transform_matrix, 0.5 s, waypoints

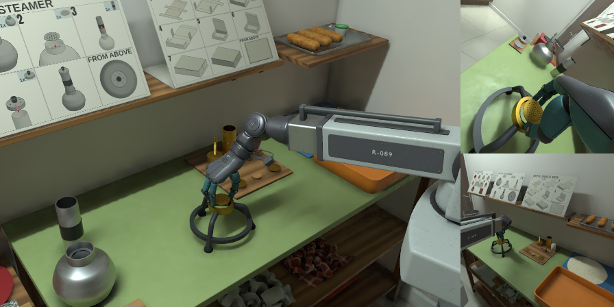R 633 139 919, 7 -2 -100, 45 89 1, 44, tips 15 16 122, 24 75 123, 6 74 123, -8 28 65, -17 31 57. Base. Camera 21 998 1709, 48 -71 -52, -82 -58 3
matrix: -0.891 0.450 0.067 0.633 0.450 0.893 -0.019 0.139 -0.069 0.013 -0.998 0.919; gripper: 0.044; thumb: 0.015 0.016 0.122; index: 0.024 0.075 0.123; middle: 0.006 0.074 0.123; ring: -0.008 0.028 0.065; little: -0.017 0.031 0.057
base: 0.000 0.000 0.000

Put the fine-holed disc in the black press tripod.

matrix: -0.890 0.451 0.067 0.634 0.450 0.893 -0.019 0.139 -0.068 0.013 -0.998 0.919; gripper: 0.029; thumb: 0.015 0.025 0.120; index: 0.023 0.070 0.123; middle: 0.006 0.069 0.122
